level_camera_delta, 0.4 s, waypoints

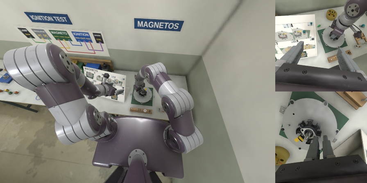R 15 775 443, 0 100 1, -81 0 -59, 14. L -153 573 359, 38 73 56, 83 0 -56, 94. Base. Camera 1687, 0 87 50, 100 0 0

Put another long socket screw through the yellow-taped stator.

R452494407499552500506 L500500499500500500500 B500500500
